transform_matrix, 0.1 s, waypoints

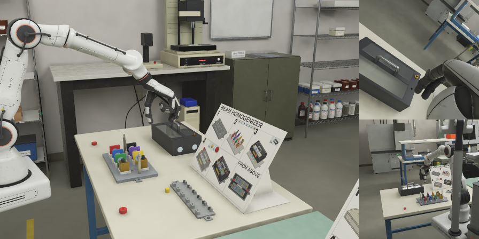R 699 -73 183, -3 0 -100, 97 -26 -3, 74, tips 21 20 177, 34 116 178, 9 115 178, -14 57 94, -31 55 84. Camera -135 -1315 625, 58 76 -29, 80 -60 0
matrix: 0.257 0.966 -0.030 0.699 0.966 -0.257 -0.005 -0.073 -0.012 -0.027 -1.000 0.183; gripper: 0.074; thumb: 0.021 0.020 0.177; index: 0.034 0.116 0.178; middle: 0.009 0.115 0.178; ring: -0.014 0.057 0.094; little: -0.031 0.055 0.084

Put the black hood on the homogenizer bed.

matrix: 0.292 0.956 -0.042 0.726 0.956 -0.292 0.001 -0.056 -0.011 -0.040 -0.999 0.183; gripper: 0.063; thumb: 0.021 0.026 0.177; index: 0.034 0.109 0.178; middle: 0.009 0.107 0.178; little: -0.030 0.055 0.084
